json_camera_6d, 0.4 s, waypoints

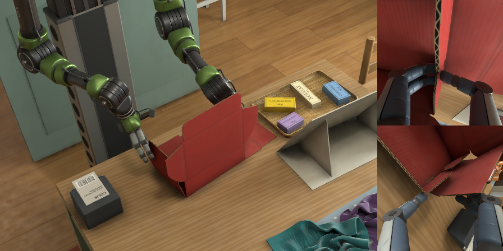R -129 92 1697, 45 89 11, 0 12 -99, 56, tips 0 -34 145, 12 41 147, -12 38 147. L 145 66 1777, 1 88 47, 80 -29 53, 0, tips 0 6 127, 12 -8 130, -12 -7 129. Base. Camera 1293, -7 -73 -68
{"right": {"position": [-0.129, 0.092, 1.697], "rotation": [0.895, -0.443, -0.049, 0.003, 0.117, -0.993], "gripper": 0.056, "thumb": [0.000, -0.034, 0.145], "index": [0.012, 0.041, 0.147], "middle": [-0.012, 0.038, 0.147]}, "left": {"position": [0.145, 0.066, 1.777], "rotation": [-0.604, -0.372, 0.705, 0.797, -0.290, 0.530], "gripper": 0.000, "thumb": [0.000, 0.006, 0.127], "index": [0.012, -0.008, 0.130], "middle": [-0.012, -0.007, 0.129]}, "base": [0.000, 0.000, 0.000]}

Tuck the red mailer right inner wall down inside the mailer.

{"right": {"position": [-0.118, 0.085, 1.690], "rotation": [0.862, -0.501, 0.070, 0.096, 0.026, -0.995], "gripper": 0.063, "thumb": [0.000, -0.039, 0.145], "index": [0.012, 0.045, 0.148], "middle": [-0.012, 0.041, 0.147]}, "left": {"position": [0.144, 0.069, 1.783], "rotation": [-0.605, -0.384, 0.698, 0.797, -0.290, 0.530], "gripper": 0.000, "thumb": [0.000, -0.001, 0.126], "index": [0.012, 0.009, 0.114], "middle": [-0.012, 0.002, 0.125]}, "base": [0.000, 0.000, 0.000]}
